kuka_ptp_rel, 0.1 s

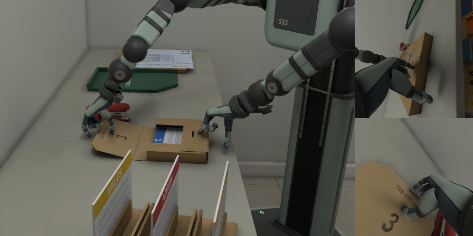R joints 93 12 33 52 45 -7 7, 626 -275 22, -14 13 -98, 70 -69 -19, 36, tips 12 7 100, 13 73 102, 5 37 61, -8 34 54. L joints 92 21 43 112 -4 23 -108, 411 -29 40, 28 -11 -95, -16 97 -16, 56, tips 13 10 103, 13 -81 105, 5 -37 63, -8 -33 55. Torso joints 727. Base. Camera 1254 786 579, -61 -70 -38, -76 65 3

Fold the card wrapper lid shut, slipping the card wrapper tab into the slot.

R: PTP_REL {A1 -0.08, A2 0.02, A3 0.04, A4 0.20, A5 -0.04, A6 0.22, A7 0.14}
R: GRIP(30.3)
R: SET_index({index_x 0.1, index_y -1.8, index_z 0.1})
R: SET_middle({middle_x 0.0, middle_y 0.2, middle_z -1.4})
R: SET_ring({ring_x 0.0, ring_y 0.0, ring_z -0.9})
L: GRIP(53.6)
